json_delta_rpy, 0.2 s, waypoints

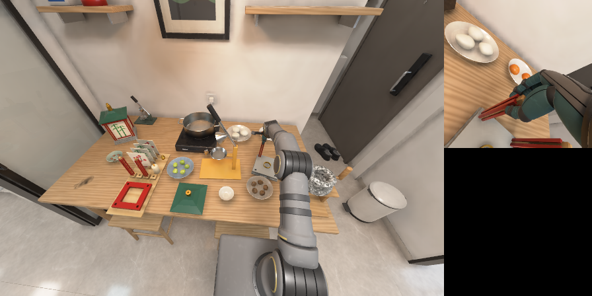R 703 -22 166, 0 1 -100, 97 -26 0, 13, tips 13 25 104, 20 50 105, 5 50 105. Base. Head 6 46. Camera 20 167 788, 69 7 -72, 10 -100 0

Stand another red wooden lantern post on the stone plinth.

{"arm": {"position": {"x": -0.8, "y": 0.1, "z": -1.9}, "rotation": {"roll": -0.3, "pitch": -0.1, "yaw": -0.8}, "grip": 0.00, "thumb": {"thumb_x": 0.8, "thumb_y": 0.0, "thumb_z": 0.0}, "index": {"index_x": 0.0, "index_y": -1.0, "index_z": 0.0}, "middle": {"middle_x": 0.0, "middle_y": -1.0, "middle_z": 0.0}}, "base": {"forward": 0.0, "left": -0.9, "turn_left": 0.0}}
